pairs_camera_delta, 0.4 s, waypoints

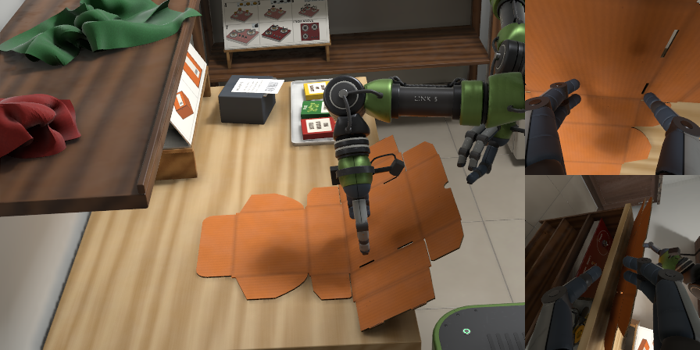R 401 -12 1557, -56 76 -33, -35 -57 -74, 30, tips 0 -24 146, 12 23 147, -12 23 147. L 179 95 1459, 16 84 52, -2 53 -85, 90, tips 0 54 146, 12 -53 147, -12 -53 147. Base. Camera 912, -8 -85 -52

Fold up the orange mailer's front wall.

R: position x=+6 y=+44 z=+12 rotation rx=-0.7 ry=+0.1 rz=+0.2 grip=-1 thumb thumb_x=+0 thumb_y=+0 thumb_z=+0 index index_x=+0 index_y=-1 index_z=+0 middle middle_x=+0 middle_y=-1 middle_z=+0 | L: position x=+25 y=+34 z=+21 rotation rx=-0.1 ry=-0.4 rz=+0.7 grip=+1 thumb thumb_x=+0 thumb_y=+0 thumb_z=+0 index index_x=+0 index_y=+0 index_z=+0 middle middle_x=+0 middle_y=-1 middle_z=+0 | base forward=+0 left=+0 turn_left=+0.0
